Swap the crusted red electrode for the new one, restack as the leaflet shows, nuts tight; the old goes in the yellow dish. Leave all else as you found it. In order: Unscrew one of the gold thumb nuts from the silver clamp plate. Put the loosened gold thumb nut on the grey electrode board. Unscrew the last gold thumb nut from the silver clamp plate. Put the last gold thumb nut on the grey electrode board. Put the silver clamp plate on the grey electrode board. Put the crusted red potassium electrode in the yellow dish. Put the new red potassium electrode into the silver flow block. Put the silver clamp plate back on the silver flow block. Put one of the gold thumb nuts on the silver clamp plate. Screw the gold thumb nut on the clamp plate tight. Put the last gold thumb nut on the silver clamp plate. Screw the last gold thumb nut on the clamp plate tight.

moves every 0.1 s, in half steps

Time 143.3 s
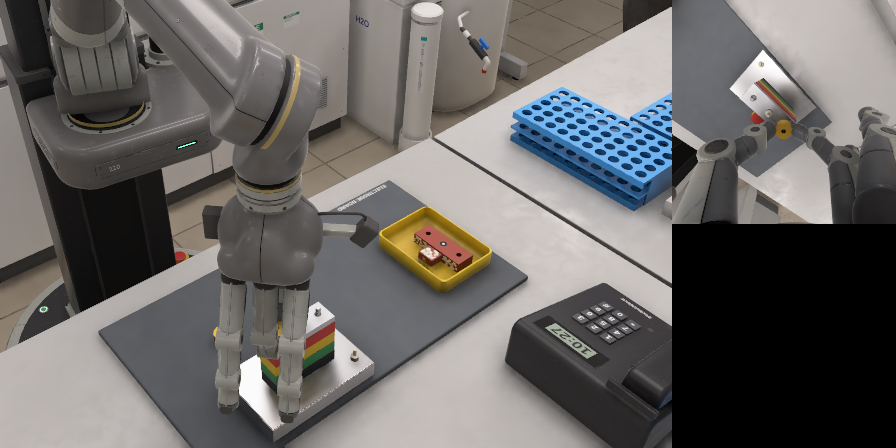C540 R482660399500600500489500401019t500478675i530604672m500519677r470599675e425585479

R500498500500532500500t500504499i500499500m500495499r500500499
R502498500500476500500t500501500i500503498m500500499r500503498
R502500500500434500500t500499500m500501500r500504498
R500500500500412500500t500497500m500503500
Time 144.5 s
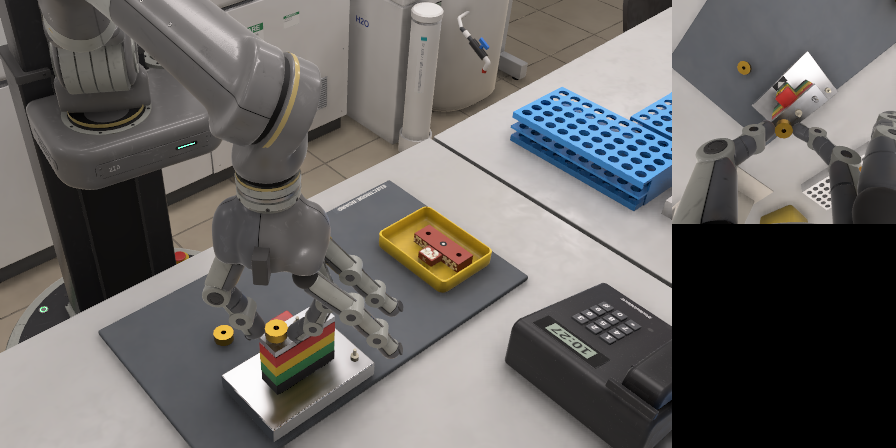C540 R482660399500600500600500500022t500476676i530621660m500521678r470623657e419587475

R500500500500432502500t500506498i500502498m500492497r500499501
R500500500500478502500t500510497i500498502m500485495r500496504
R500500500500530500500t500513496i500494505m500479492r500493506
R500498500500568500500i500492506r500492506
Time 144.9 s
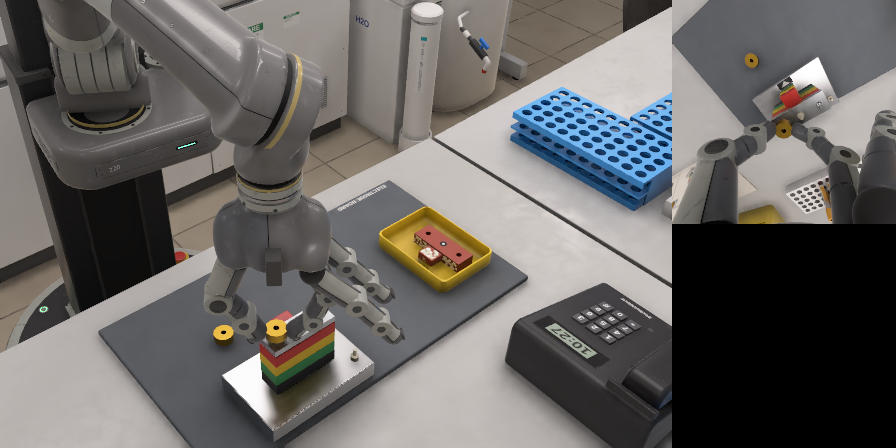C540 R482660399500600500600500502018t500478675i530618663m500519677r470619661e419587474

R500500500500590500500t500513495i500492506r500492506e505496506
R500500500500598500500i500493505r500492506
R500498500500598500500i500493505r500492505
R500498500500598500500t500512496i500494504r500492505
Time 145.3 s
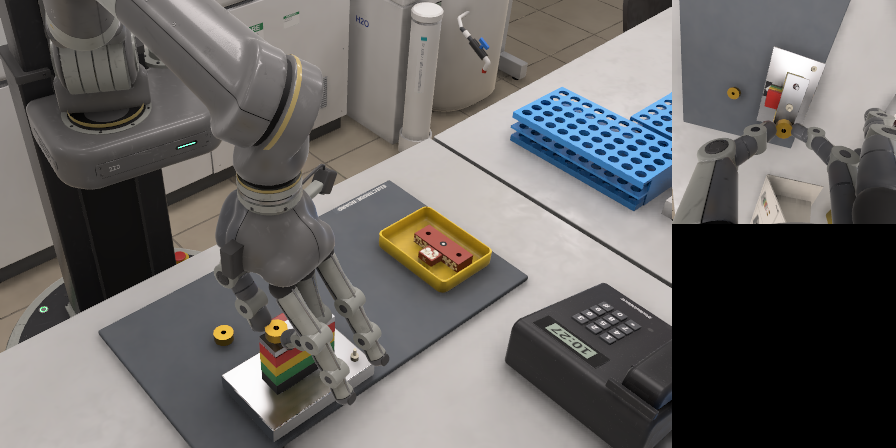C540 R482660399500600500581500442018t500478675i530610669m500519677r470611667e421587476

R500498502498598500500r500492505
R500500500498598500500i500499501r500492505
R502500500500598500500i500499500r500492504
R500498500500596498500m500482493r500492504e507498505
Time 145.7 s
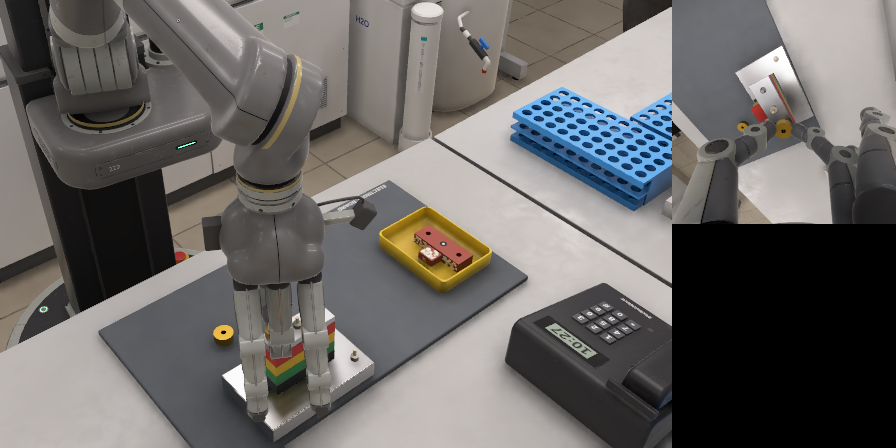C540 R482660399500600500510500400018t500478675i530605672m500519677r470600674e424585478

R500498500500582500500
R502498500500562500500t500512496i500496502r500496502
R502500500500534500500t500511496i500494503
Rm500483493
